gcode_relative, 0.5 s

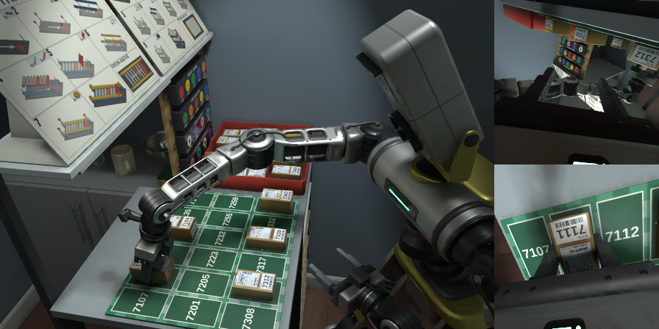R 649 -177 34, 22 -10 -97, -43 -90 0, 54. L 243 -37 78, 34 -94 0, 94 34 0, 73. Base. Camera 546 568 783, -17 -82 -54, -97 23 -5

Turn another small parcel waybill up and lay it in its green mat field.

T1 G91 G1 X0.9 Y0.4 Z-3.7 A0.0 B0.0 C0.0 S64.1
